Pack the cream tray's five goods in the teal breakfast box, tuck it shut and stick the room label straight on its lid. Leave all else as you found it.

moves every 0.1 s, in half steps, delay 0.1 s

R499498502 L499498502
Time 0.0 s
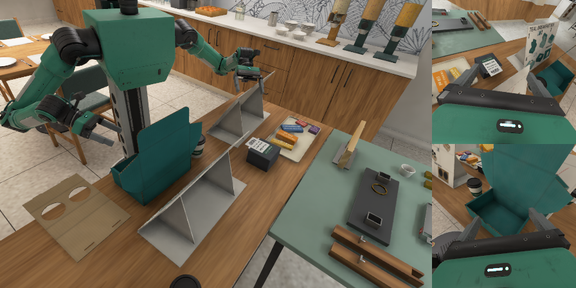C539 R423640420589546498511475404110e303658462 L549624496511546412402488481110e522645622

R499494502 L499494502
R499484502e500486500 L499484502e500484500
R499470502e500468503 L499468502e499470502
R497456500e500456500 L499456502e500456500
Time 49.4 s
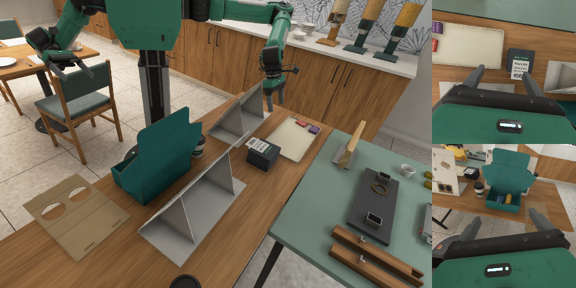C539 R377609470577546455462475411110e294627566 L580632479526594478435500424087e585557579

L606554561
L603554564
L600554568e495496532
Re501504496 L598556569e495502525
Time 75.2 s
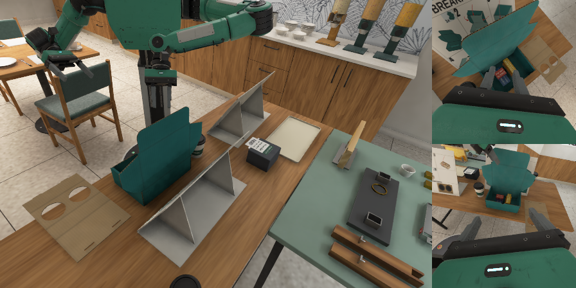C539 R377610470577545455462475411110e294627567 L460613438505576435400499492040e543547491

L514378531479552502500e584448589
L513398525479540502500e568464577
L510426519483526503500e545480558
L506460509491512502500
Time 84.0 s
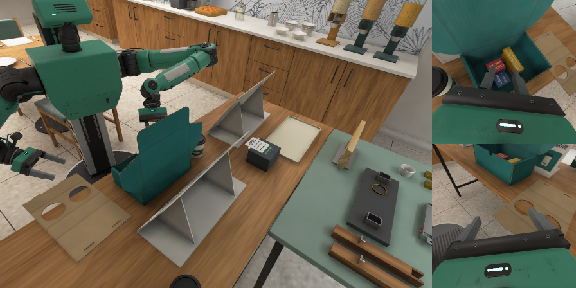C539 R366676410588546510525474407104e244695438 L453656438518567428404497473040e498604552

R549434475497466503486e539410359 L551474530513504513500
R548434474497468503500e569448389 L553474532514504511500
R551434474500472503500e609500416 L554476530514504508500
R556432474501474504486e649530433 L558476532514506508500
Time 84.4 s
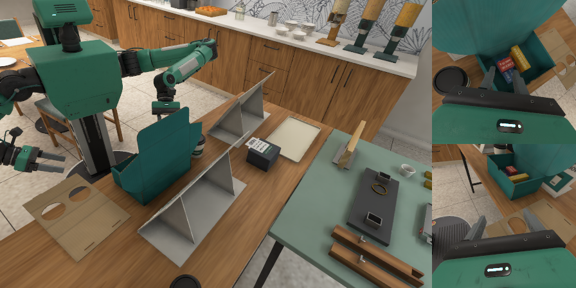C539 R377662405582549531547473416085e253679409 L464651444510574434403491475040e497602565

R565424471503474506500e660510430 L567472537516510507500
R573416468503476508486e650468423 L573470540516516504500
R577412466503480511500e642440426 L573470537516522501500
R580410463503486514485e639428437 L568470530516528498500
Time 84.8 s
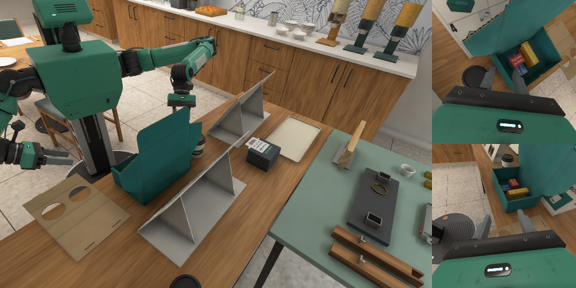C539 R391647398572551547564477426057e283679393 L478646451502581442402489482040e496602574

R584412465504492515500 L561472520513534496500
R589416466503496517500 L553476512508540494500
R591420469502498518500 L544476504506544491500
R594424472500500520500 L535476495503548491500
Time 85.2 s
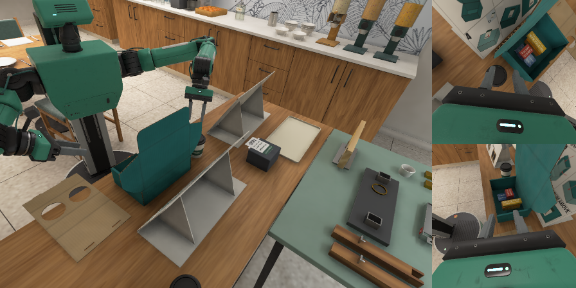C539 R409629391561558554572488432042e312662382 L491640456491586450400492505040e496603576

R601430476499500518500 L527478490501548493500
R607436482495498517497e608380507 L522478486501548493500
R609446489490494516497e606372520 L517480483500548492500
R600454492489492514500e607382537 L512480481498544493500e501498465
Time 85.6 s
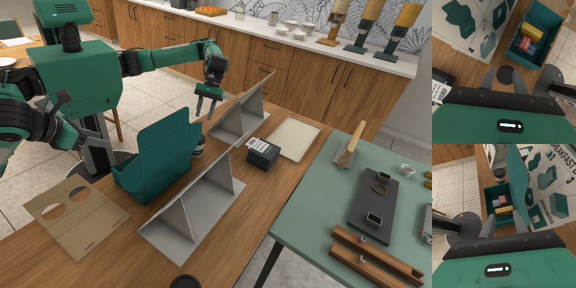C539 R431615386550566555575498434039e336638381 L498635454479588457408496538040e497603569

R582466496490492510500 L508484486499534496500e502494455
R557480499492494506500 L504488490500524497500e501494465
R525492500 L498492493
hold
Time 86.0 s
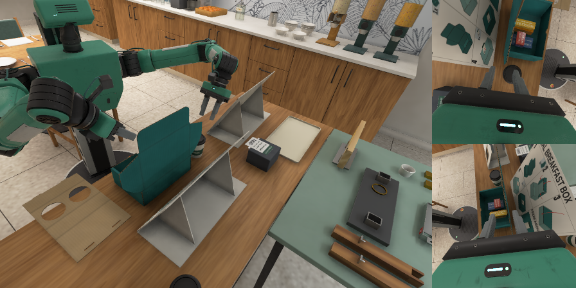C539 R448607385540574554579501439039e355617389 L501633450471588463421500561040e497602561

hold
hold
hold
hold
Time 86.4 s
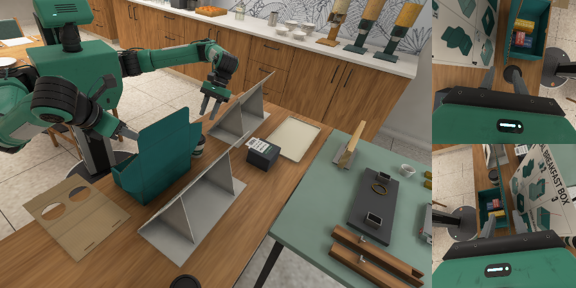C539 R449607385541574553579500439039e356617389 L500632450471588463422500562040e497602560

hold
R494498500 L496498499
hold
hold
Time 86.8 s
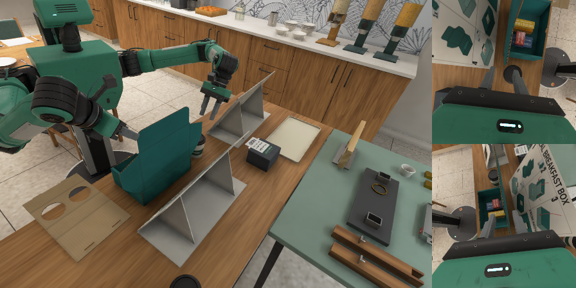C539 R449607385541574553579500439039e356617389 L501632450471588463421500562040e497602560

hold
E500496
E503477
E506449
E508425
E509421
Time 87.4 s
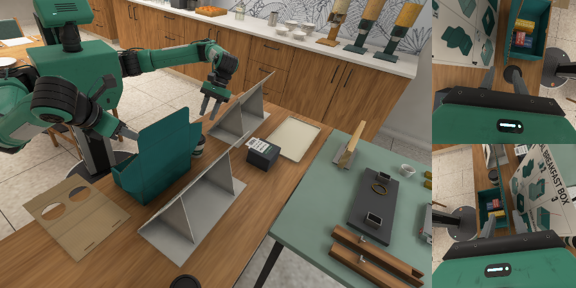C539 R449607385541574553579500439039e356617389 L501632450471588463421500562040e497602560

E506439
hold
hold
hold
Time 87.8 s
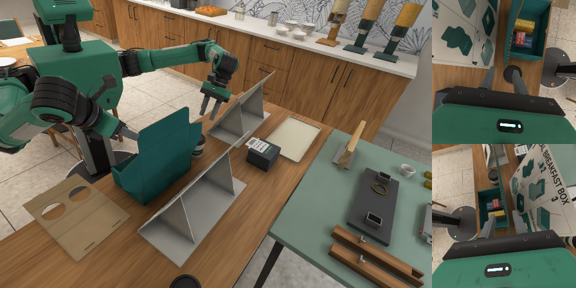C539 R449607385541574553579500439039e356617389 L501632450471588463421500562040e497602560

hold
hold
hold
R509514519500498500494
R522532537500498500477
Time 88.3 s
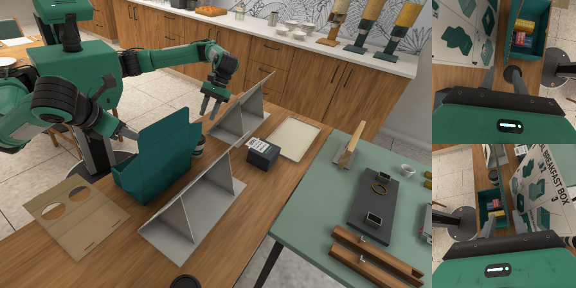C539 R449607385541574553579500439039e356617389 L501632450471588463421500562040e497602560

R527544543
R523540536500500500484
R512526522
R505516511
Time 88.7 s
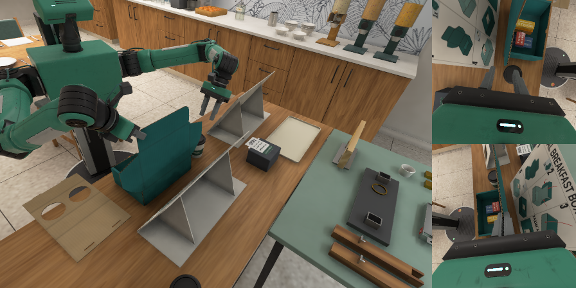C539 R455614392541574553580500439002e358623390 L500632450471588463422500562040e497602560

R504516507500500500500
hold
hold
hold
R493516515492500488500
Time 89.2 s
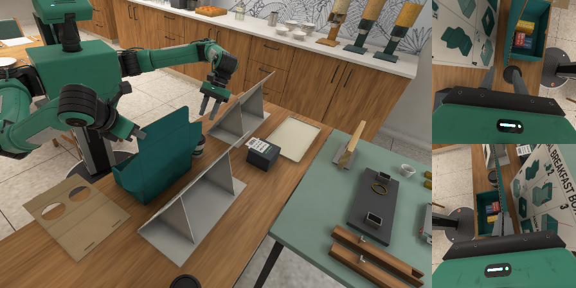C539 R454615393541574553580499440002e358623390 L500632450471588463422500562040e497602560

R480518525481500474500
R468520530470500462500
R467522532464500457500
R471524528463500452500e426584480
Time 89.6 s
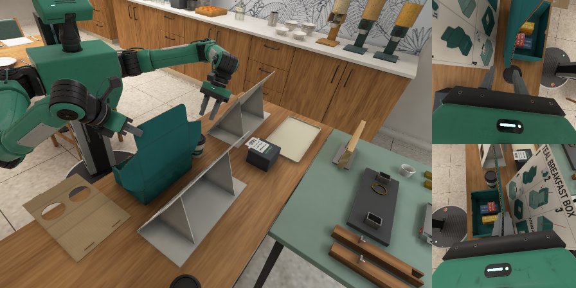C539 R451615396554572544578478441002e348632385 L500632450471588463421500562040e497602560

R477526522462500451500e431584488
R483528519462500451500
R485528517463500452500
R488528514463500452500
